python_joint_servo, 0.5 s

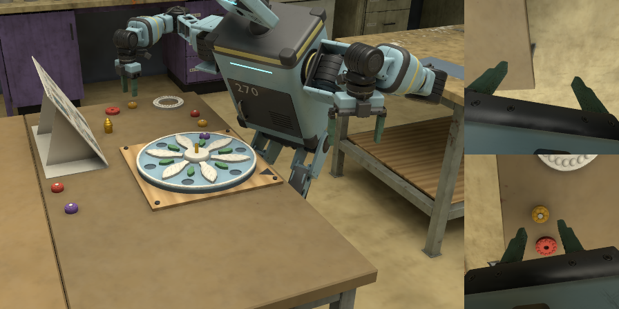R joints 112 123 -85 130 92 -87 17, 221 -538 71, 0 0 -100, 16 99 0, 53. L joints 154 78 -100 98 -79 113 -115, 422 496 243, 0 0 -100, -69 72 0, 110. Torso joints 382. Base. Camera 1612 985 835, -72 -53 -46, -60 80 1
right.servo_j([1.957, 2.151, -1.486, 2.276, 1.612, -1.517, 0.289])
right.gripper.move(0.053)
left.servo_j([2.692, 1.364, -1.749, 1.714, -1.380, 1.976, -2.000])
left.gripper.move(0.110)
torso.move(0.382)
base.move(0.000, 0.000, 0.000)

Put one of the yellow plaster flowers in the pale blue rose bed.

right.servo_j([1.963, 2.161, -1.558, 2.284, 1.564, -1.468, 0.288])
